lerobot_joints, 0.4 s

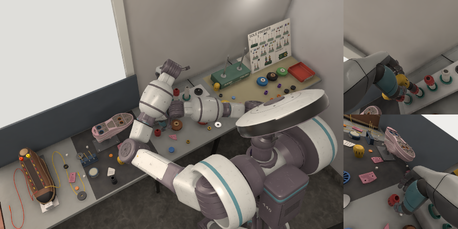R joints 63 22 -66 100 31 -67 31, 661 114 79, 0 0 -100, 80 60 0, 51, tips 21 22 153, 34 94 155, 9 94 155. L joints 75 19 -51 98 27 -96 50, 786 -11 294, 0 1 -100, -100 0 0, 35, tips 21 -29 153, 34 -85 155, 9 -84 154. Torso joints 511. Base. Camera -110 476 1403, 50 -30 -81, -51 -86 1
{"right_j1.pos": 63.2, "right_j2.pos": 22.2, "right_j3.pos": -66.3, "right_j4.pos": 100.4, "right_j5.pos": 30.9, "right_j6.pos": -66.6, "right_j7.pos": 31.2, "right_grip.pos": 43, "right_thumb_x.pos": 21.1, "right_thumb_y.pos": 22.4, "right_thumb_z.pos": 153.2, "right_index_x.pos": 33.6, "right_index_y.pos": 93.9, "right_index_z.pos": 154.6, "right_middle_x.pos": 8.9, "right_middle_y.pos": 94.0, "right_middle_z.pos": 154.7, "left_j1.pos": 74.9, "left_j2.pos": 19.3, "left_j3.pos": -50.8, "left_j4.pos": 98.2, "left_j5.pos": 27.1, "left_j6.pos": -95.5, "left_j7.pos": 50.5, "left_grip.pos": 29, "left_thumb_x.pos": 21.2, "left_thumb_y.pos": -29.3, "left_thumb_z.pos": 153.2, "left_index_x.pos": 33.6, "left_index_y.pos": -84.9, "left_index_z.pos": 155.2, "left_middle_x.pos": 8.6, "left_middle_y.pos": -84.3, "left_middle_z.pos": 154.2, "t1.pos": 510.8, "forward.pos": 0.0, "left.pos": 0.0, "turn_left.pos": 0.0}

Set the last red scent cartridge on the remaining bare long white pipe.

{"right_j1.pos": 63.2, "right_j2.pos": 22.3, "right_j3.pos": -66.3, "right_j4.pos": 100.3, "right_j5.pos": 30.9, "right_j6.pos": -66.5, "right_j7.pos": 31.1, "right_grip.pos": 43, "right_thumb_x.pos": 21.0, "right_thumb_y.pos": 21.9, "right_thumb_z.pos": 153.2, "right_index_x.pos": 33.4, "right_index_y.pos": 94.5, "right_index_z.pos": 154.6, "right_middle_x.pos": 8.9, "right_middle_y.pos": 93.8, "right_middle_z.pos": 154.6, "left_j1.pos": 74.1, "left_j2.pos": 19.4, "left_j3.pos": -51.0, "left_j4.pos": 98.1, "left_j5.pos": 26.5, "left_j6.pos": -94.4, "left_j7.pos": 50.7, "left_grip.pos": 17, "left_thumb_x.pos": 23.9, "left_thumb_y.pos": -52.6, "left_thumb_z.pos": 147.2, "left_index_x.pos": 31.8, "left_index_y.pos": -71.4, "left_index_z.pos": 151.7, "left_middle_x.pos": 8.4, "left_middle_y.pos": -75.0, "left_middle_z.pos": 150.8, "t1.pos": 511.1, "forward.pos": -0.1, "left.pos": 0.1, "turn_left.pos": 0.0}
